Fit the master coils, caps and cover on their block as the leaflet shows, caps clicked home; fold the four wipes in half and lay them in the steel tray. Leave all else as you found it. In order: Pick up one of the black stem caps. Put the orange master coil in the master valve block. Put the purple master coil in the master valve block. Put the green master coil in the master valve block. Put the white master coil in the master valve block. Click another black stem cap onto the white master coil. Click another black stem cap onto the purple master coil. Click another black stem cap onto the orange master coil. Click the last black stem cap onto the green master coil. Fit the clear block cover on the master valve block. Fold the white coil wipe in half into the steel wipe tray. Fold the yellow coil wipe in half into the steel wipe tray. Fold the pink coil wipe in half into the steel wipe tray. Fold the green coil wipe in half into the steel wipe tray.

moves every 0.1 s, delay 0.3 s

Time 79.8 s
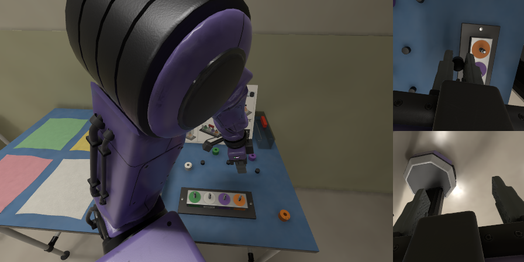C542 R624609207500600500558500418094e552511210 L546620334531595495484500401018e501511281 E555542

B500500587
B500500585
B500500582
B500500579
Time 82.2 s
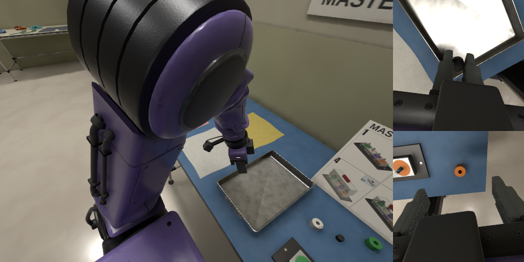C542 R624609206500600500558500418094e552511210 L546620334531595495484500401018e501511281 E555542

E473503
E442507
E407511
E378515
E358517
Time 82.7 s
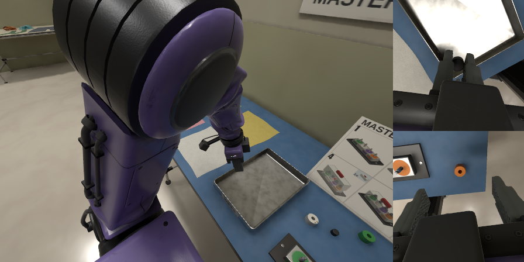C542 R625609213500600500562500422094e553511212 L540620336531595496489500401018e498511281 E552542

E349518
E353518
E370516
E398512
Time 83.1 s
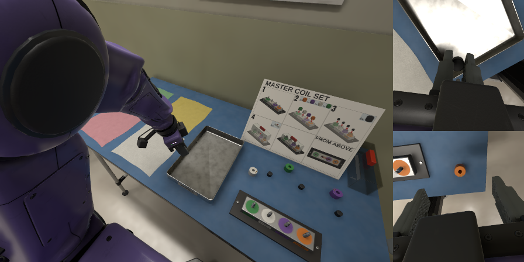C546 R620608272500600500592500461094e556510237 L486618340529595512538500407018e476510271 E523546

E433508
hold
hold
hold
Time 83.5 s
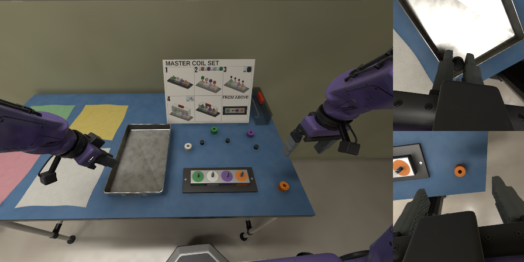C550 R583606325500600500599500513094e547509262 L434617315519595525580500440018e460509251 E493549

hold
hold
hold
R500505498500503500497
R501512496500507500489
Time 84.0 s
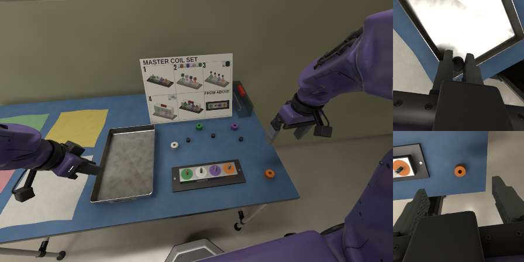C550 R575606331500600500598500521094e544508265 L427617309517595526584500446018e458508247 E488550

R501522493500513500500
R502530492500517500493
R502535490500520500500
R502537489500522500492
R502538488500522500500e504505519
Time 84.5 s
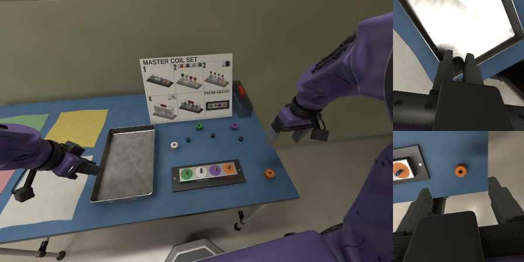C550 R576610330500600500599500515083e544509267 L427617309517595526584500446018e458508247 E488550

R501537489500522500493e508504520
R502537489500522500500
R502537489500522500493
R502537490500521500500
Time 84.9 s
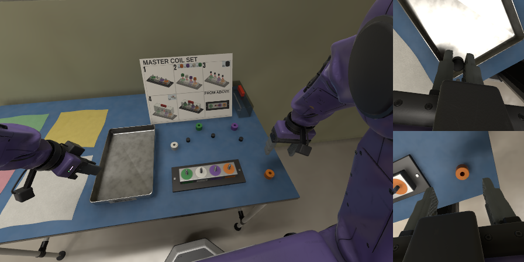C550 R576622326500600500600500491068e543511273 L427617309517595526584500446018e458508247 E488550

R501535491500519500500
R501532493500513500500
R500529495501507499497
R500527498
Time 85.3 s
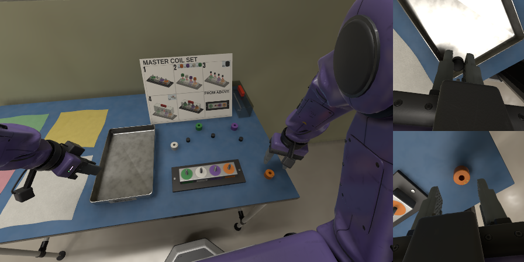C550 R577634323500600499594500466054e546513281 L427617309517595526584500446018e458508247 E488550

R500526499
R500521500
R500516500
R500509500
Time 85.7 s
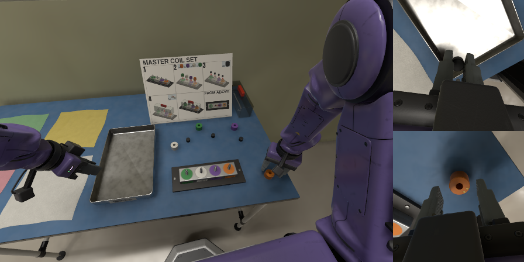C550 R577645321500600500589500455051e550517289 L427617309517595526584500446018e458508247 E488550

hold
hold
hold
R500500500500500501460
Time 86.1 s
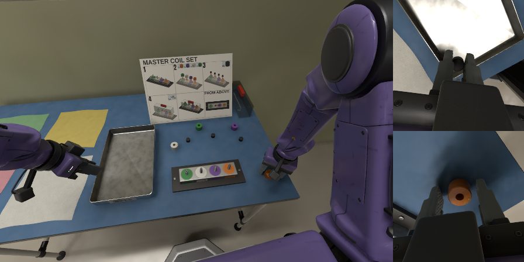C550 R577651321500600500589500455051e554519294 L427617309517595526584500446018e458508247 E488550

R500500500500500501460
R500500500500500500461
hold
hold
